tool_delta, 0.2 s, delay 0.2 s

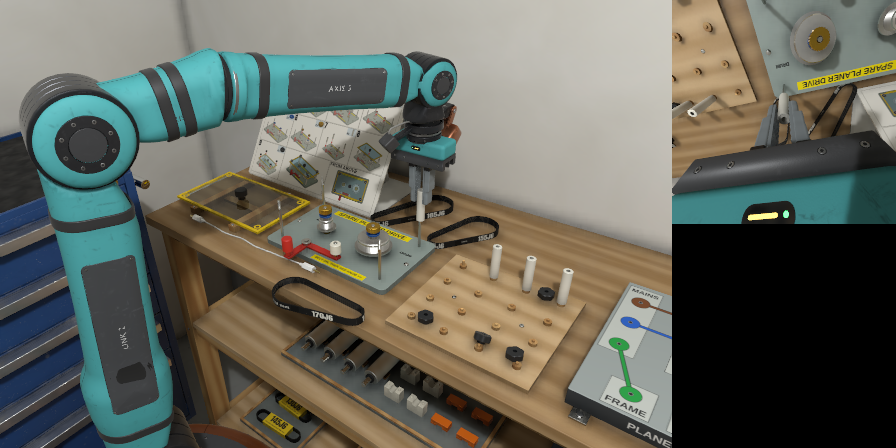R 142 484 903, 0 100 0, -77 1 64, 15. Camera 612, -2 51 86, 100 5 0

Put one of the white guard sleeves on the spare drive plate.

R501500530500500500485
